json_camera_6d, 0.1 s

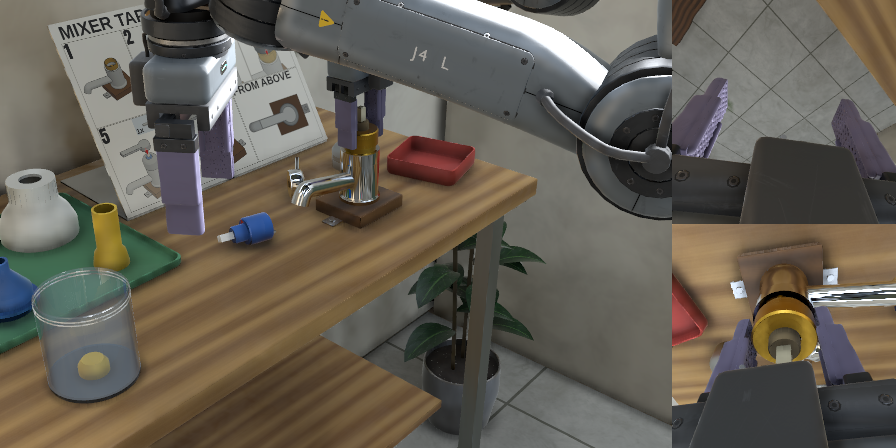R 36 -132 1243, 1 88 47, -63 37 -68, 53. L -112 -29 718, 0 88 48, 12 -48 87, 94. Base. Camera 1453, 0 -88 -48
{"right": {"position": [0.036, -0.132, 1.243], "rotation": [0.776, 0.293, -0.558, -0.630, 0.374, -0.680], "gripper": 0.053}, "left": {"position": [-0.112, -0.029, 0.718], "rotation": [-0.993, -0.057, 0.105, 0.119, -0.476, 0.872], "gripper": 0.094}, "base": [0.000, 0.000, 0.000]}

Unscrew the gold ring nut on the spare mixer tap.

{"right": {"position": [0.036, -0.132, 1.242], "rotation": [0.777, 0.292, -0.558, -0.629, 0.374, -0.682], "gripper": 0.038}, "left": {"position": [-0.112, -0.029, 0.718], "rotation": [-0.993, -0.057, 0.105, 0.119, -0.475, 0.872], "gripper": 0.094}, "base": [0.000, 0.000, 0.000]}
